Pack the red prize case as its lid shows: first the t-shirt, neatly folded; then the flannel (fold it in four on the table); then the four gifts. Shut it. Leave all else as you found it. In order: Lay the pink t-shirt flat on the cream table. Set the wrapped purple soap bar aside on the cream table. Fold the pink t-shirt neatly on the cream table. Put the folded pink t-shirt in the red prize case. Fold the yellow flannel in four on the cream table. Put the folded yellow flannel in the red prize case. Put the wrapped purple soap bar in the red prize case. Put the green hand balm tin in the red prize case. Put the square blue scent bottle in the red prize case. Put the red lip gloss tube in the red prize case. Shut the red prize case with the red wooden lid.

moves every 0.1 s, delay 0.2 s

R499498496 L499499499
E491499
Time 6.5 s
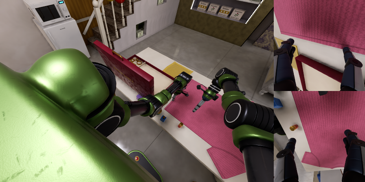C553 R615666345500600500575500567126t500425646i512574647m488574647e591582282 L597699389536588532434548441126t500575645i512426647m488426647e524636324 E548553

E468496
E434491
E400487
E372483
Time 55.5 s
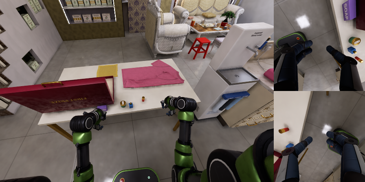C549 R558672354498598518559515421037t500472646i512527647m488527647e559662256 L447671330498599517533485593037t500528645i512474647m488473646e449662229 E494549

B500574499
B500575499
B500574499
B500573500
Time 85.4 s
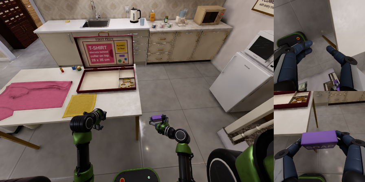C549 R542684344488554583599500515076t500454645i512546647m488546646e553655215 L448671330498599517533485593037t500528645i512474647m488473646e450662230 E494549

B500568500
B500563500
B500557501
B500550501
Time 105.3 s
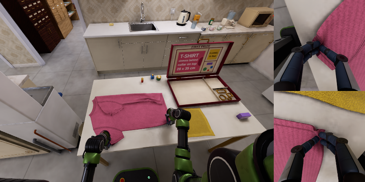C549 R570710351501600500538500408000t500492646i512508647m488509647e559662250 L453710308500600500514500599000t500507646i512494647m488492646e448656204 E494549

Rt500524486i500481490m500480490 Lt500499499
Rt500532480i500475486m500474486 Lm500506499
Rt500530481i500476487m500476487 Lt500491496i500507497m500506497
R500502500 Lt500480490i500515492m500513493
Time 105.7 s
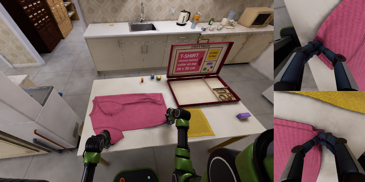C549 R570710351500600500538500408000t500494646i512506647m488506647e559662251 L453710308500600500514500599000t500506647i512497648m488494647e448656205 E494549

Lt500471482i500522487m500521488
Lt500470480i500523486m500523487
hold
Lt500475483
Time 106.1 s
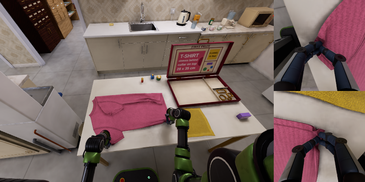C549 R570710351501600500538500408000t500495645i512506647m488505646e559662251 L453710308500600500514500599000t500502644i512500646m488495646e448656205 E494549

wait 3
R500498501 L501497501500502500500
R500495502 L502493502500503500500
R500491504 L502489504
R500489504 L501487504
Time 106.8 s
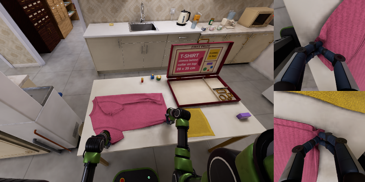C549 R570710351501600500538500408000t500495645i512506647m488505646e559662251 L454710308500600500514500599000t500500643i512500646m488498645e448656205 E494549

R500487504 L500486504t500476484
R500487504 L500487504
R500486505 L499486504
R499487504 L499487504i500520488
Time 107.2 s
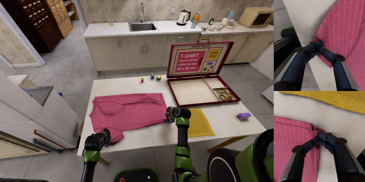C549 R570707352501600500538500408000t500495645i512506647m488504646e559662252 L454706310500600500516500599000t500499643i512501646m488498645e448656206 E494549

R499490503 L499490503
hold
R500497500
hold
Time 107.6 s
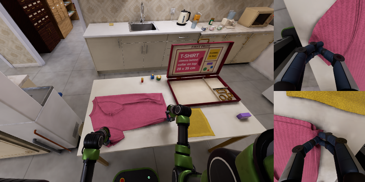C549 R570703354501600500538500408000t500495645i512506647m488504646e560662254 L454703311500600500516500599000t500498643i512502645m488498645e448657208 E494549

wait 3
L503500502t500479485i500518489m500518490
L505500504500501500500t500493494i500504496m500505496
L507500506500502500500t500518502i500482501m500484501
L507501506t500531503i500468502m500472502
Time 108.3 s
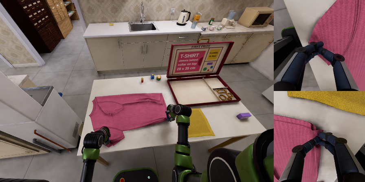C549 R570703354501600500538500408000t500495645i512506647m488504646e560662254 L454702311500600500516500599000t500498643i512502645m488498645e448657208 E494549

L507501506500502500500i500471502m500475502
L506502505500502500500t500525502i500476501m500479501
L504502503500502500500i500488500
L503502502500502500500
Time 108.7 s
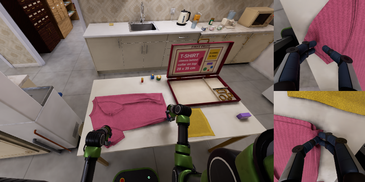C549 R570703354501600500538500408000t500495645i512506647m488504646e560662254 L456703313500600500518500598027t500522645i512479647m488477647e447658210 E494549

Lm500498500
L501502500
L500502500
L500503499
